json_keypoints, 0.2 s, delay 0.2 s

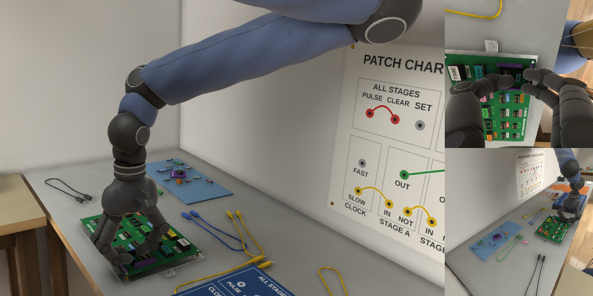R 363 -322 31, 0 0 -100, -73 69 0, 14, tips 0 -20 158, 15 17 160, -15 16 160. Camera -346 -635 507, 94 18 -30, 20 -98 4
{"arm": {"points": [363.1, -321.7, 151.2, 375.2, -333.4, 31.2, 350.5, -310.1, 31.3], "thumb": [0.0, -20.2, 158.5], "index": [15.2, 16.6, 160.2], "middle": [-15.2, 16.1, 160.4]}}

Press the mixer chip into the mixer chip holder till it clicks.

{"arm": {"points": [363.1, -322.4, 154.5, 374.7, -333.8, 34.5, 350.7, -311.1, 34.6], "thumb": [0.0, -19.1, 159.0], "index": [15.2, 16.6, 160.1], "middle": [-15.2, 16.6, 160.3]}}
